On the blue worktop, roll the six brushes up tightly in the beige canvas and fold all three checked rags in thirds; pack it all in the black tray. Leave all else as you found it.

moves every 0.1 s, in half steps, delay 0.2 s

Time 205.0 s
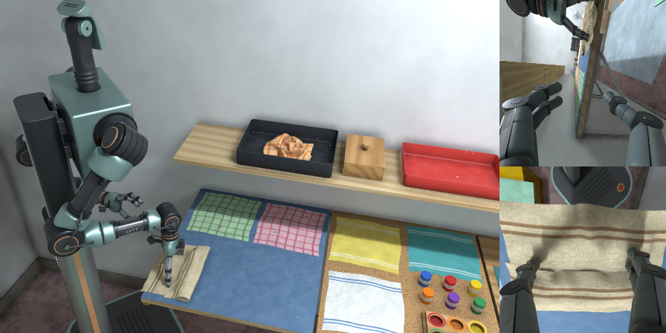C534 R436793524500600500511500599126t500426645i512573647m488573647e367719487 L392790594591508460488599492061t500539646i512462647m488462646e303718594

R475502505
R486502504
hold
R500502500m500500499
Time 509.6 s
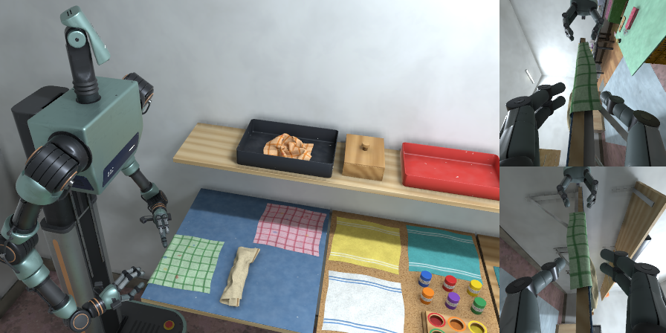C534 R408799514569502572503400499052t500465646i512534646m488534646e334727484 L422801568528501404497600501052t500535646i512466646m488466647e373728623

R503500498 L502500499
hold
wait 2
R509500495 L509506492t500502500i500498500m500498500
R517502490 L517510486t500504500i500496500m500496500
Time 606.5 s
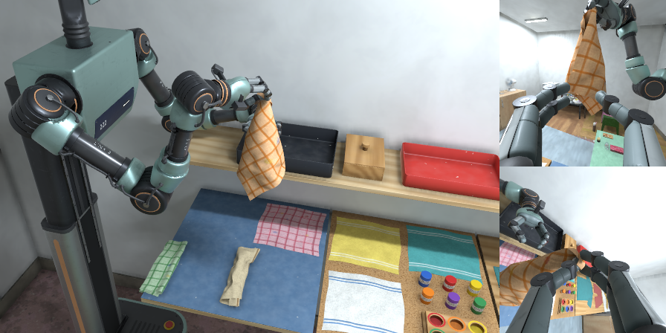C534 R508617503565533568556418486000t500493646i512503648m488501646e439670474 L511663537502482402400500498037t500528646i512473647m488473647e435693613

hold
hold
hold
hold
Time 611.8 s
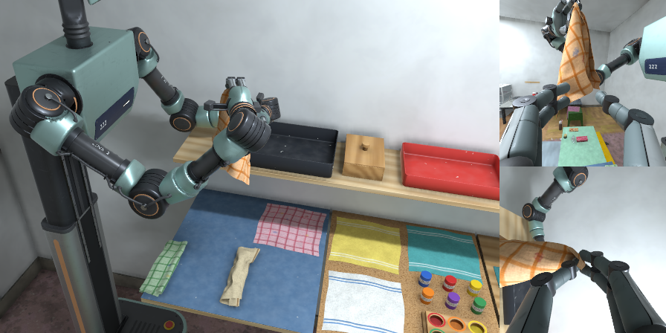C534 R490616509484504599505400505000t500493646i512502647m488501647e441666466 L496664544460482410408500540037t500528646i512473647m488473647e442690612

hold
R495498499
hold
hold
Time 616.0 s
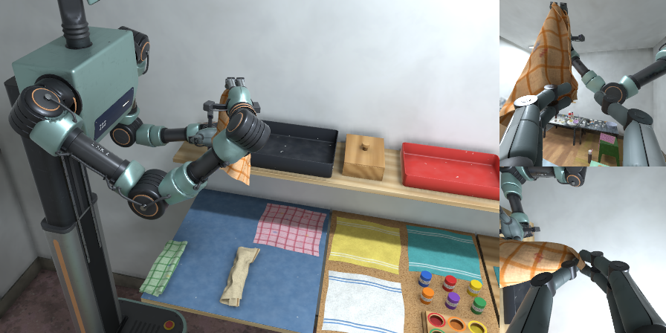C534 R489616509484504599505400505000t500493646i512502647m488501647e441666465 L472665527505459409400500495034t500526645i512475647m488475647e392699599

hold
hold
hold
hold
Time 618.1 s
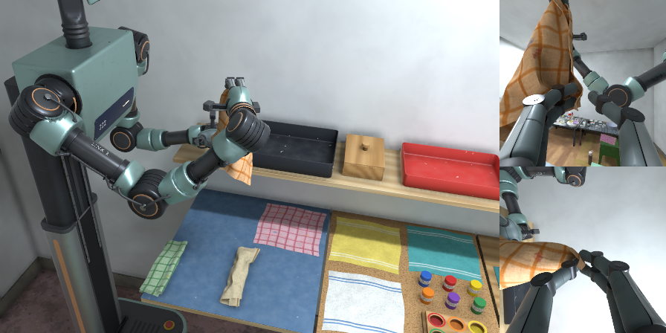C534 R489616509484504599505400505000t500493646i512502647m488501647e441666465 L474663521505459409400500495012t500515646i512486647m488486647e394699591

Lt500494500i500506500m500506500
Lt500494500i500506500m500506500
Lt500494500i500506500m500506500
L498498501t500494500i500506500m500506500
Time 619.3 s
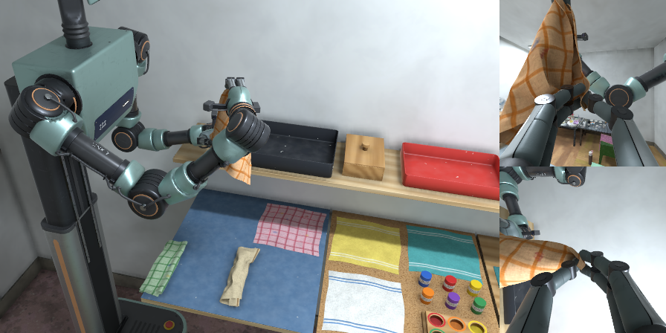C534 R489616509484504599505400505000t500493646i512502647m488501647e441666465 L475663521505459409400500495000t500505646i512496647m488496647e395700591

R493506495500504500500 L499500505503496494500
R488514491500510500500 L499500510506494487500
R485518490502514499500 L498500513509492483500
R482518489502514499500 L499500514509490483500
R482520489500514500500 L499500514511492482500
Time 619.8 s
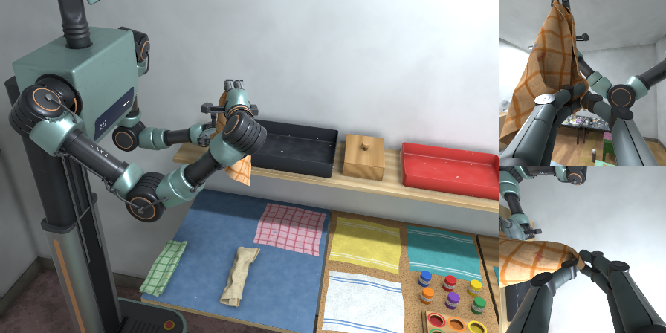C534 R488618508489504599505400504000t500493646i512502647m488501647e437670463 L475663523505461408401506492000t500505646i512496647m488496647e395700595

R484520488500514500500 L501500513511492482500
R487520489501514497500 L503500512509492483500
R484520488501514497500 L501502513509492483500
R484520488500514500500 L500500512509490483500
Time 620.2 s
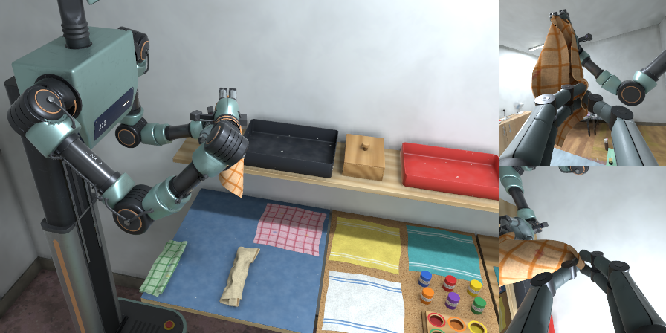C534 R486622505500503600505400503000t500493646i512502647m488501647e429677459 L476664526507468406403520486000t500505646i512496647m488496647e397700601

R484520488500516500500 L498500513509490483500
R482520489502516499500 L499500514511492482500
R482520489502514499500 L499500514511492482500
R484520488500514500500 L501500513509492483500
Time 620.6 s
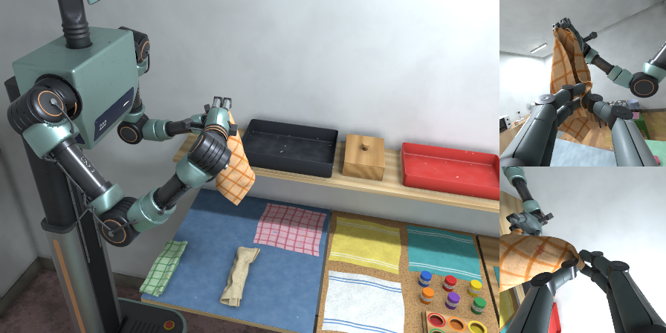C534 R483627502512503599505400503000t500493646i512503647m488501647e420682454 L476665528509474404407533482000t500505646i512496647m488496647e397699608

R485520490499514498500 L501502513509492483500
R485520490501514497500 L501500513511492482500
R484520488502516499500 L500500512511490482500
R484520488500516500500 L500500512509490483500
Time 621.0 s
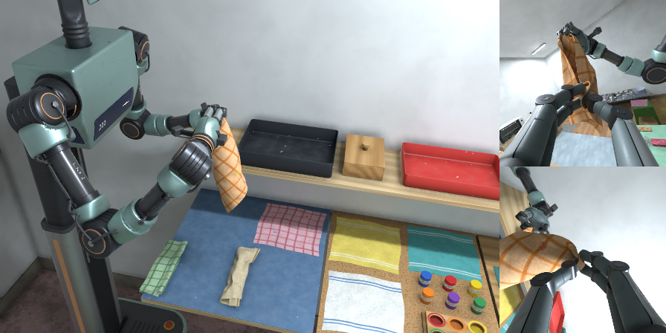C534 R480632500522503597504400502000t500493646i512503647m488501647e410686448 L477665531512480403414546480000t500505646i512497647m488496647e398698615

R484520488500514500500 L498500513509492483500
R484520488501514497500 L499500514509492483500
R485522490501514497500 L501502513509492483500
R484524493500514500500 L501500513509492483500
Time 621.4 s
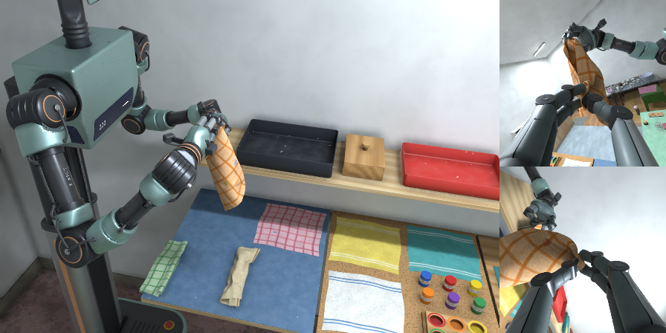C534 R478637497533503594504400501000t500493646i512503647m488501646e397688442 L477666533516485402422558478000t500505646i512497647m488496647e397696621

R483526494500516500500 L501500513511492482500
R483528494500516500500 L498502513511490482500
R483530494500514500500 L498502513509490483500
R481532495500514500500 L498504513509492483500
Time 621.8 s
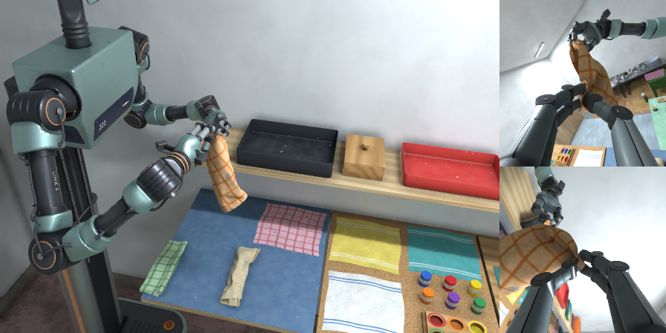C534 R475642495544502590504400501000t500493646i512503647m488501646e383687436 L478666536520490403431570479000t500505646i512497647m488496647e397693628

R482534497499514498500 L497504511509492483500
R482538497499514498500 L493508508509492483500
R482538497500514500500 L492512507511492482500
R481536499500514500500 L491514508511492482500
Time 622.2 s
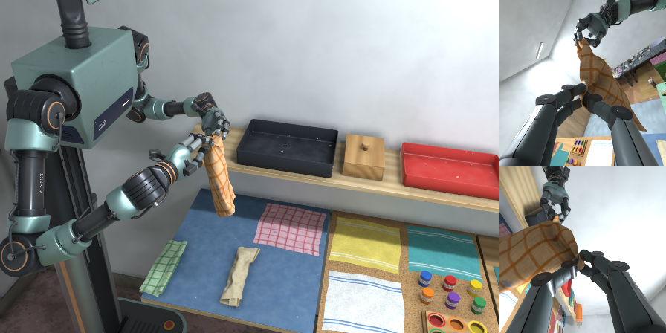C534 R472650494554502584504400501000t500493646i512503647m488501646e369684432 L478668539526494404442579479000t500504646i512497647m488496647e395691633

R481538499500514500500 L490516506509492483500
R481538499500514500500 L490518506509490483500
R483538498500514500500 L489518504511490482500
R483538498500514500500 L487518505511492482500
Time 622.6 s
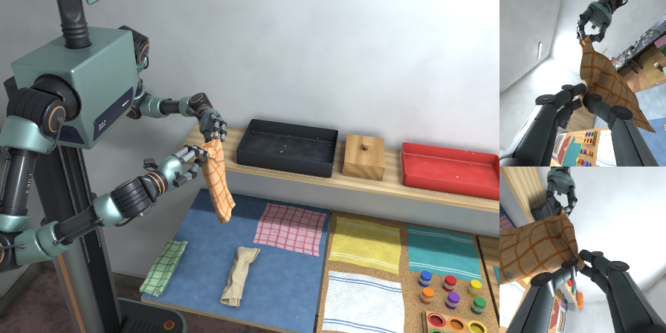C534 R469659493562502578504400500000t500493646i512503648m488501646e357681432 L477671540531497405454587482000t500504646i512497647m488496647e390689634

R481538499500514500500 L489518504509492483500
R481536499500514500500 L489518504509492483500
R483536498500514500500 L489518504511492482500
R483538498500514500500 L489518504511492482500
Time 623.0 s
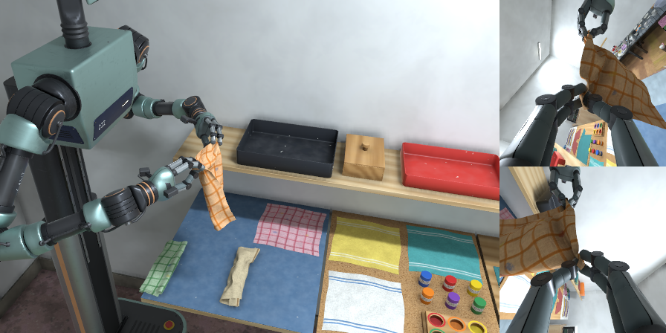C534 R465667492570502571504400500000t500493646i512503648m488501646e346680436 L475676541537500407467593486000t500504646i512497647m488496647e383688632

R484538500498514501500 L490520506509492483500
R484538500498514501500 L490520506509492483500
R484536500500514500500 L489520504511492482500
R483536498500512500500 L489518504511492482500
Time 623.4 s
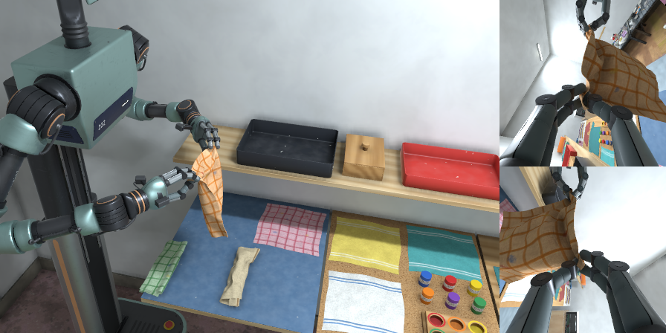C534 R462675492577503563504400500000t500493646i512503648m488501646e338681445 L473680542543501410480598492000t500504646i512497647m488496647e376687629

R486532499500512500500 L490516503509492483500
R488528500500510500500 L493516504508492486500
R490522499500508500500 L493512504506494490500
R495512499 L497506502504498495500
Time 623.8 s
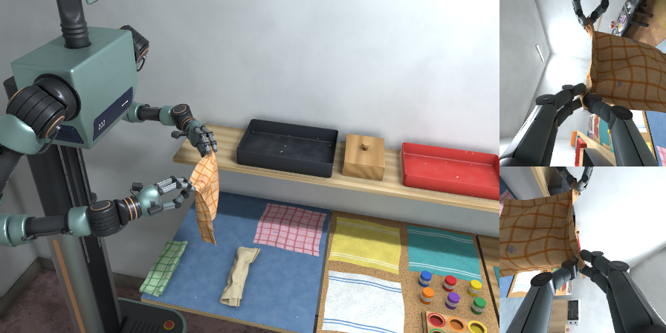C534 R459683491583502555503400499000t500493646i512503648m488501646e331681456 L471684542549502413493600498000t500504646i512497647m488496647e369686624

Rm500489494
L500500500500500500500
L500500500
hold
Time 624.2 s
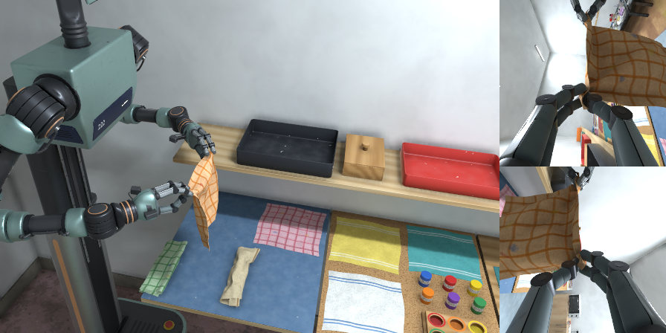C534 R458685491584502554503400499000t500493646i512503648m488501646e330681457 L470685543550502414496600500000t500504646i512497647m488496647e367685623

hold
hold
R501498502 L501498502
R504500502 L504500502
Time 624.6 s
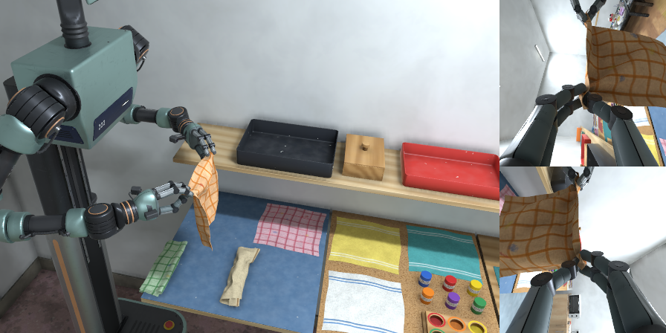C534 R458685491584502554503400499000t500493646i512503648m488501646e330681457 L470686543550502414496600500000t500504646i512497647m488496647e367685623

L503500501
hold
hold
hold
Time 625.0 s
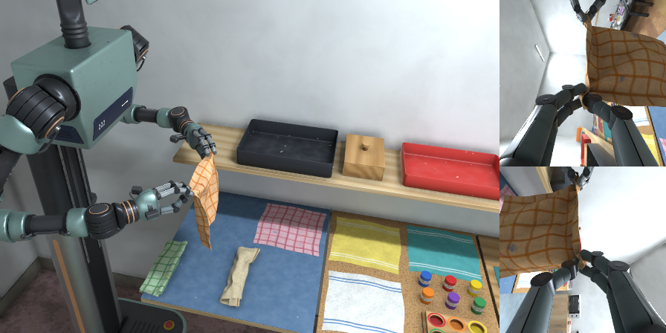C534 R459685491584502554504400499000t500493646i512503648m488501646e330682458 L471686543550502414496600500000t500504646i512497647m488496647e368686623

hold
hold
hold
hold
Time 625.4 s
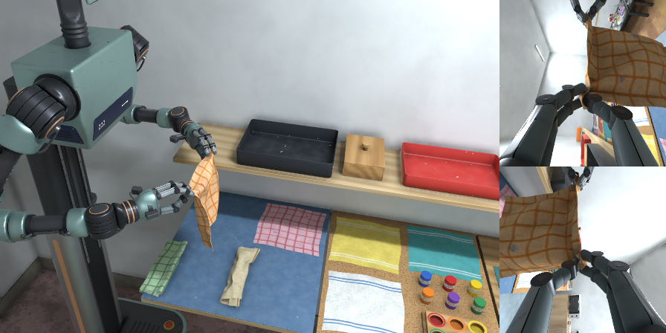C534 R459685491584502554503400499000t500493646i512503648m488501646e330682458 L471686543550502414496600500000t500504646i512497647m488496647e368686623

hold
hold
hold
hold
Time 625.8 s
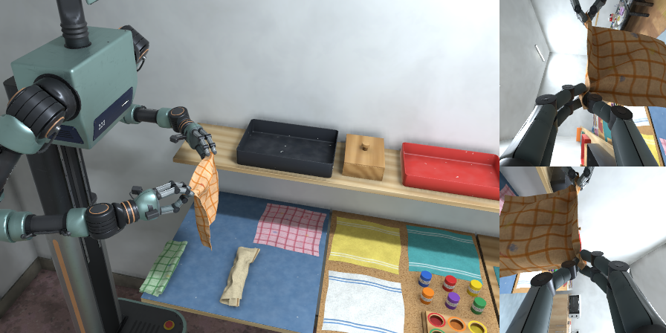C534 R459685491584502554503400499000t500493646i512503648m488501646e330682458 L471686543550502414496600500000t500504646i512497647m488496647e368686623

hold
hold
hold
hold
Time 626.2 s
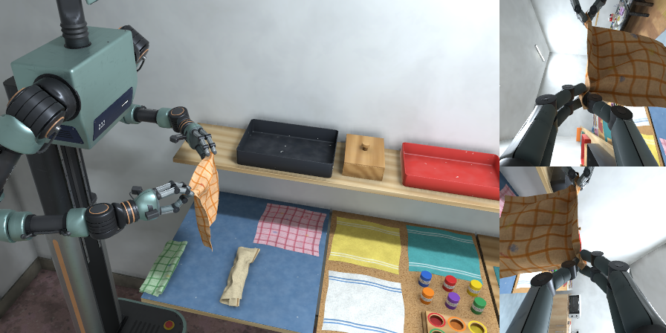C534 R459685491584502554503400499000t500493646i512503648m488501646e330682458 L471686543550502414496600500000t500504646i512497647m488496647e368686623

R481504504500502500500 L481504504
R465510507 L463512508500498500500
R454514508500502500500 L455516510
R452518509 L452518509
R455522510 L454520508
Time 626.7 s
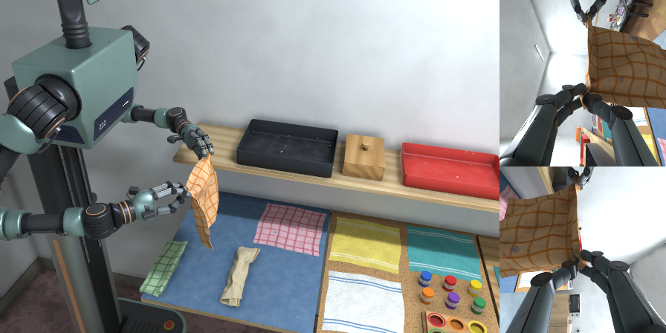C534 R454687492585503553504400499000t500493646i512503648m488501646e324677459 L466688544551502414496600500000t500504646i512497647m488496647e361681624

R457524509500502500500 L456524507500498500500
R458526508 L458526508
R457528509 L457528509
R454530508 L454530508
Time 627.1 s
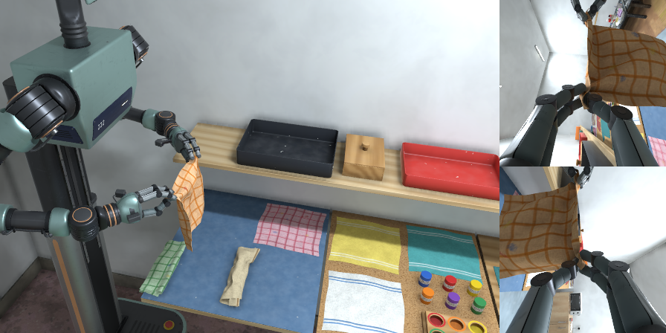C534 R444692494586502552504400499000t500493646i512503648m488501646e316670462 L456692546552502415496600500000t500504646i512497647m488496647e352674622

R449532509 L449534509
R448536510 L447538508
R450540510 L449540509
R455544510 L455542510
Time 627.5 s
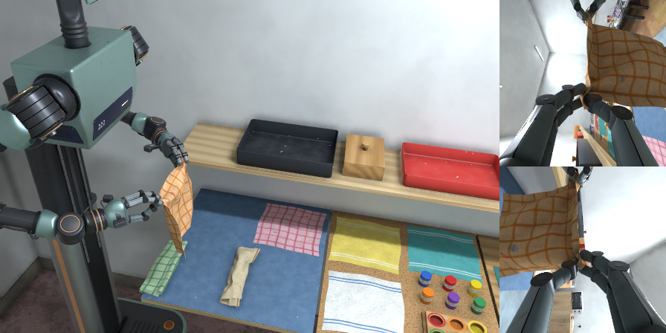C534 R433699496586502552504400499000t500493646i512503648m488501646e311664466 L445699547552502415496600500000t500504646i512497647m488496647e344667620

R465544507 L466544508
R475546505500498500500 L475546505
R482550506 L481550504499502498500
R489550504499496498500 L489550504500504496500
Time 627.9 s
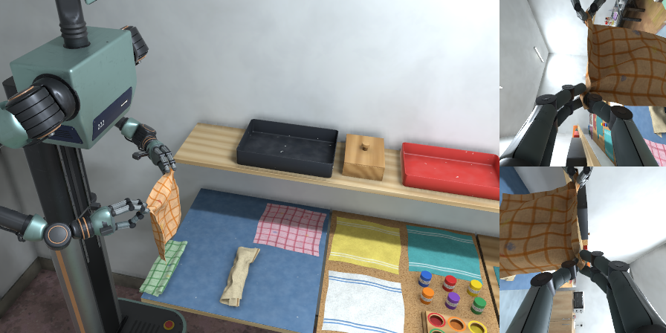C534 R423708498586502552503400499000t500493646i512503648m488501646e309662472 L436709549552502415496600500000t500504646i512497647m488496647e342664618

R491550505498496497500 L491550505
R493548504498496497500 L495548503501504497500
R497544502498496497500 L498544504499504498500
R504540502499496498500 L504540502498504497500
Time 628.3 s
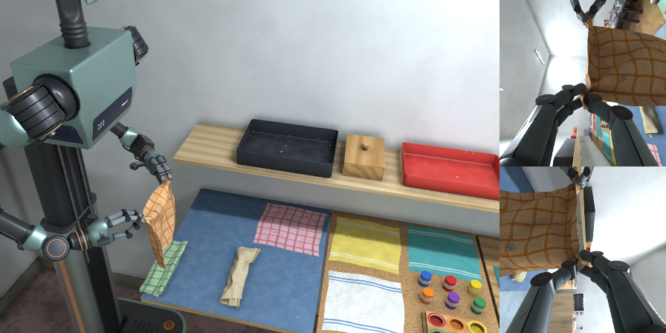C534 R420719499585501553501400499000t500493646i512503648m488501646e312668476 L432720550551500414499600500000t500504646i512497647m488496647e345669617

R512534500499496498500 L510534501500504496500
R519530501499496498500 L519530501501504497500
R523528500498496497500 L523528500501504497500
R530526499498496497500 L530526499501504497500
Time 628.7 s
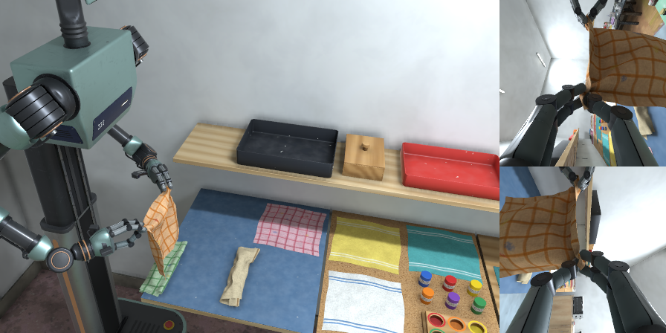C534 R421728499583499556499400500000t500493646i512503648m488501646e318674478 L433728551548498412502600499000t500504646i512497647m488496647e351675617

R531524498499496498500 L531524498501504497500
R530520496499496498500 L531520498499504498500
R528516496 L529518497498502497500
R528512496500498496500 L528514496500502496500
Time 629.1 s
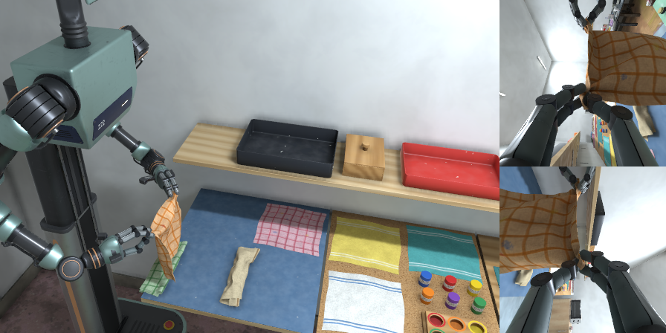C534 R427733499581498558497400501000t500493646i512503648m488501646e324681478 L439734550545497411504600498000t500504646i512497647m488496647e358682617

R528512496500498496500 L528510496501504497500
R529510495499496498500 L529510497501504497500
R529508495499496498500 L529510495
R527508494499498498500 L528506493499502498500
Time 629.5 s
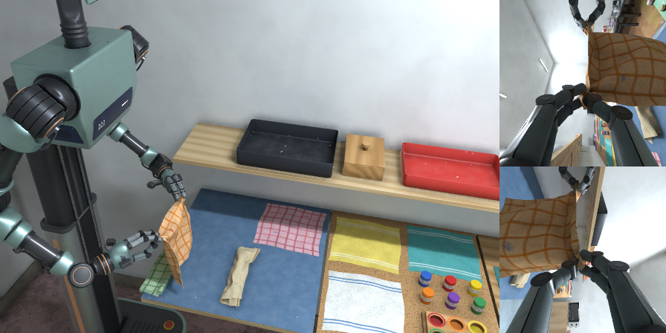C534 R433736498580496560494400501000t500493646i512503648m488501646e331686478 L445736549543495410506600498000t500504646i512497647m488496647e364686616

R524506493499498498500 L525506495499502498500
R519506496 L517506497501502497500
R512506497 L511504498
R506504499499500498500 L506504499
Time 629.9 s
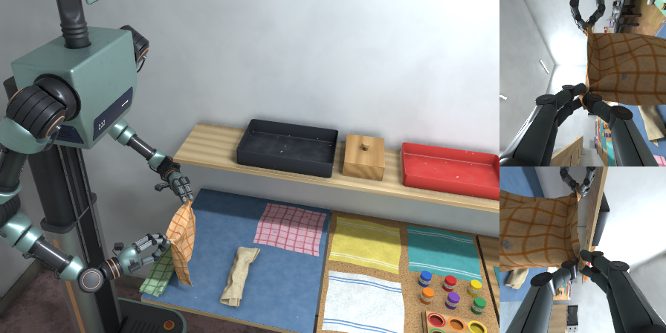C534 R439738497579495562492400502000t500493646i512503648m488501646e336689477 L451738548541494409508600497000t500504646i512497647m488496647e369689615

R500504500 L503504501
R497508502 L498508501
R494514501 L494516501
R494520501 L492520502
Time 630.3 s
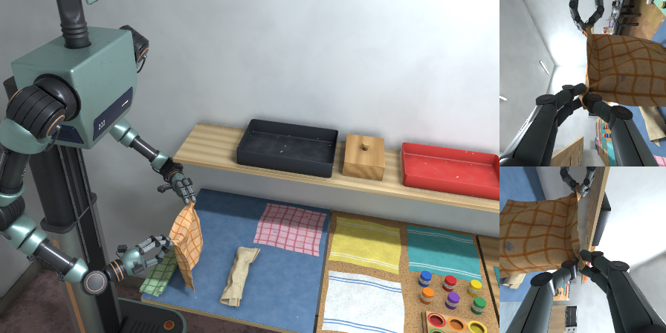C534 R440739497578495562492400502000t500493646i512503648m488501646e337690477 L452740548541494409508600497000t500504646i512497647m488496647e370690614

R490522503 L489520502
R486518504 L486518504
R481516504 L482516506
R475514505501498502500 L476516507500502500500
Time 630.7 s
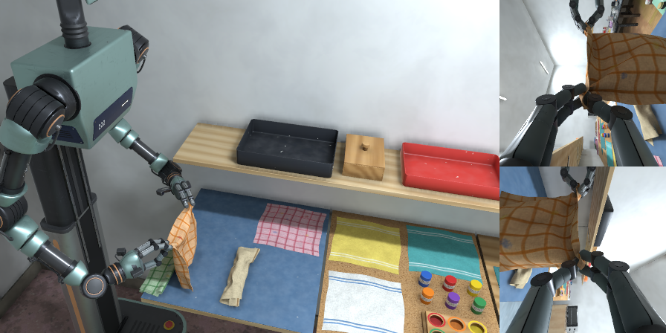C534 R438744497578495562492400502000t500493646i512503648m488501646e338691477 L450744549541494409508600497000t500504646i512497647m488496647e371691613

R472514507 L472514507
R469514506 L467514507501502502500
R466512508498498501500 L466512508
R466510508499498503500 L466510508501502502500
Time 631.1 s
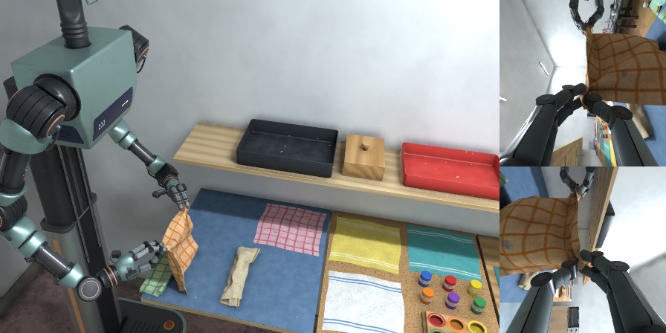C534 R432747499578495562492400501000t500493646i512503648m488501646e337690478 L445747550540494409508600497000t500504646i512497647m488496647e370690614

R466510508 L467510507
R468508509 L467510507
R468508509500498500500 L467508507
R466506508 L466506508501502502500
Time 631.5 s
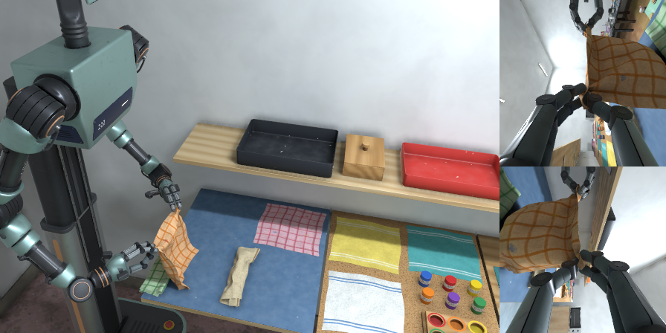C534 R425749500578496563493400502000t500493646i512503648m488501646e334688478 L437750552539495408507600498000t500504646i512497647m488496647e368689614

R465506507501498502500 L466506508
R467506507 L467506510
R468506509 L468504509499502503500
R472504507501498502500 L472504507
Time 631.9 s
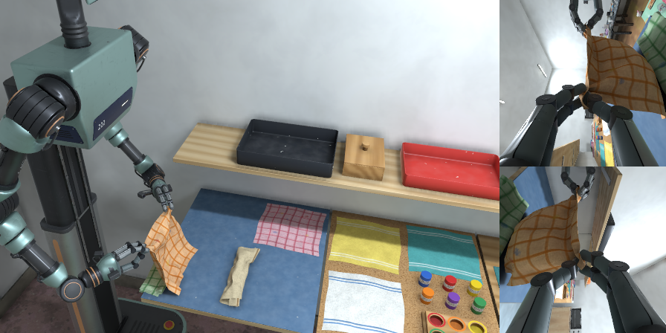C534 R417751502577496564494400501000t500493646i512503648m488501646e332687479 L429752554539496408506600498000t500504646i512497647m488496647e365687615

R475504505 L475504505
R480504505 L480504505
R482502506498498501500 L484504505500502500500
R484502505 L484502505501502502500
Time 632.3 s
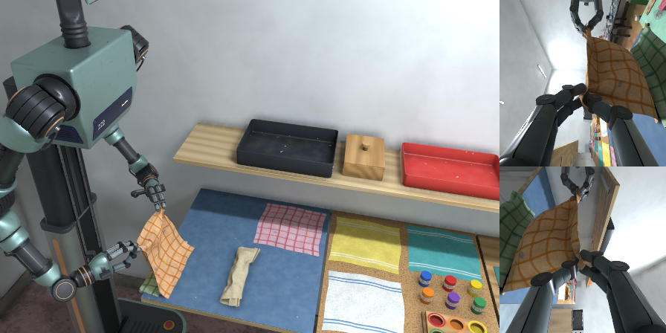C534 R411752504576497565495400501000t500493646i512503648m488501646e330685479 L423753555538496408505600498000t500504646i512497647m488496647e363685615

R486504504 L484502505
R486504504501500502500 L486502504
R488502503 L488502503500502500500
R489500502501498502500 L491502501501502502500
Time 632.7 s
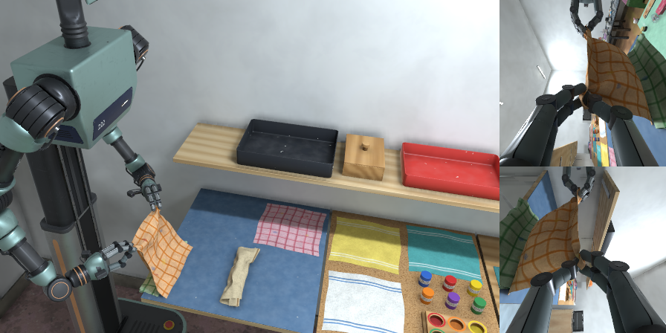C534 R408753505576498565496400501000t500493646i512503648m488501646e329684480 L420753556537497407504600498000t500504646i512497647m488496647e362685616

R494500501 L494502501
R498500501
hold
hold
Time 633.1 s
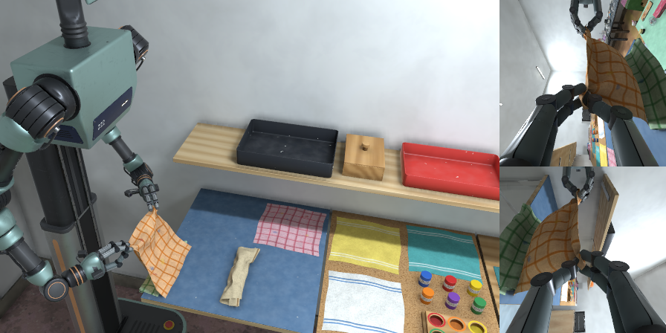C534 R405753505575498566497400501000t500493646i512503648m488501646e328684480 L417754556537498407503600499000t500504646i512497647m488496647e361684616

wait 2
R502500499
R503500498
L503500501
hold
L502500499
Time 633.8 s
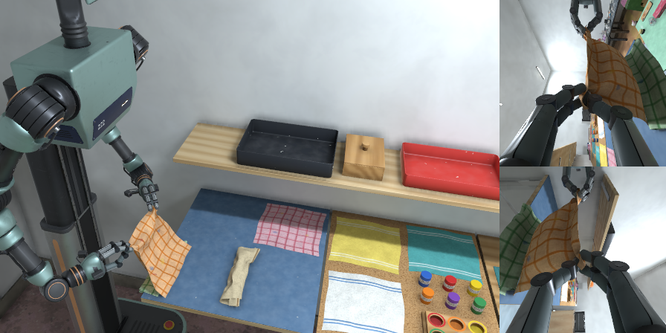C534 R406753505575498566497400501000t500493646i512503648m488501646e328684480 L418754557537498407503600499000t500504646i512497647m488496647e361684616

hold
R502500499500502504500 L502498499500500504500
R503500501503508512500 L504498500503498512500
R505498501504514519500t500518491 L506498499506496518500
R505498501505514520500 L506498499505494520500
R504498500504514519500 L504498500504494519500
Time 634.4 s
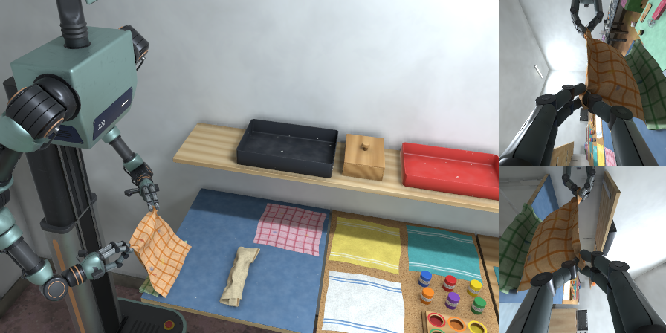C534 R406754505578502563503400499000t500493646i512503648m488501646e325682481 L418754556538501407497600500000t500504646i512497647m488496647e359683617

R504498500504514519500 L505498497506494518500
R504498500502514520500 L507498496507496519500
R506498499502514520500 L508500498507496519500
R507498500502514520500 L508498498507494519500
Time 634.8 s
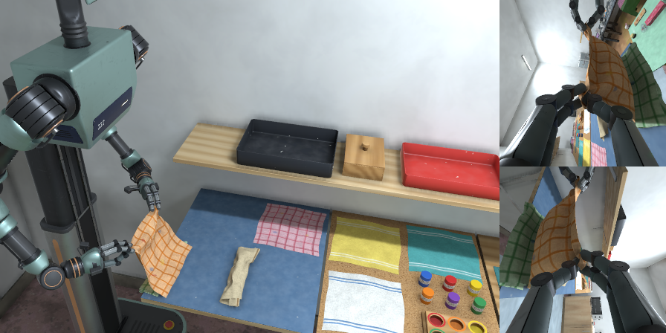C534 R407754505583512554517402496000t500493646i512504648m488501646e320677485 L419754556541510409483599504000t500504646i512497647m488496647e355679617

R507498500500514521500 L506498499507494519500
R507498500500512521500 L506498499506494518500
R507498500500512521500 L506500499506496518500
R507498500500514521500 L508500498507496519500
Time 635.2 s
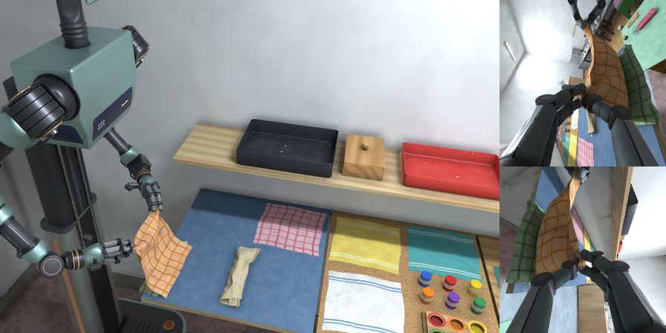C534 R408754505586524546531405493000t500494646i512504648m488501646e316672489 L421754556542521412469595507000t500504645i512497647m488496647e352676618

R507498500499514522500 L508498498507494519500
R506498499498510517500 L506498499505496516500
hold
R502500499 L502500499501500502500
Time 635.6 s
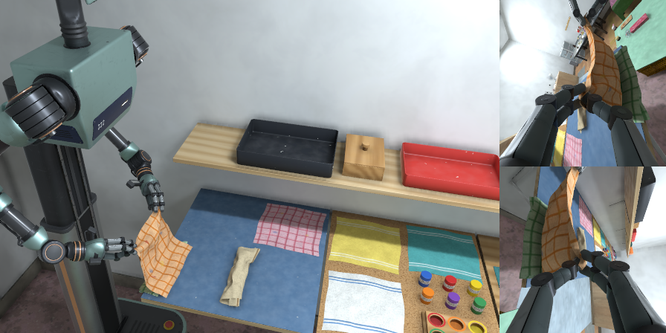C534 R410754505585538537544411489000t500494646i512504648m488501646e314668494 L422754555542530414456589510000t500504645i512496647m488497647e350674618

hold
hold
hold
hold
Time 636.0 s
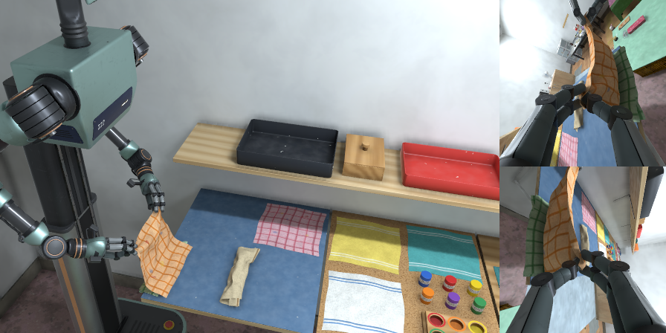C534 R410754505584539537546412489000t500494646i512504648m488501646e314668494 L422754555541532414454588511000t500504645i512496647m488497647e350674618

R502494499 L502494499
R500488500 L502488499
R500486500 L500486500
R500488500 L500488500
R500488500 L500488500
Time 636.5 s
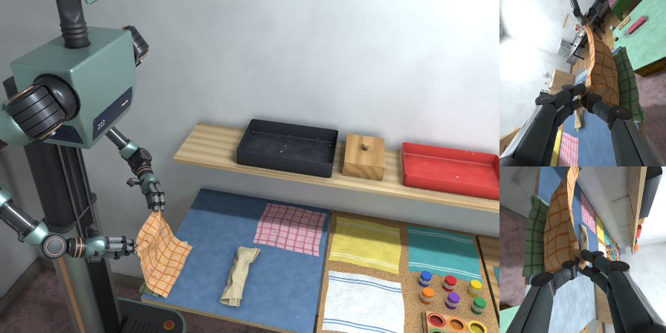C534 R409752505584539537546412489000t500494646i512504648m488501646e313667495 L422752555541531414454588511000t500504645i512496647m488497647e349673618

R500488500 L500488500
R502488499 L500490500
R502490499 L502490499
R502494499 L502492499
